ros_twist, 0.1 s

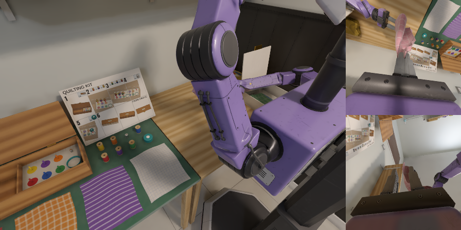R 436 44 240, 8 98 17, -100 8 0, 30. L 380 86 554, 30 4 -95, -13 99 0, 3. Base. Camera -65 541 717, 64 -38 -67, -53 -85 -2

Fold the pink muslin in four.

right_twist: {linear: {x: 0.010, y: 0.092, z: 0.017}, angular: {x: 0.00, y: 0.00, z: 0.00}}
right_gripper: {position: 0.030}
left_twist: {linear: {x: 0.000, y: 0.000, z: 0.000}, angular: {x: 0.00, y: 0.00, z: 0.00}}
left_gripper: {position: 0.004}
cmd_vel: {linear: {x: 0.000, y: 0.000}, angular: {z: 0.00}}
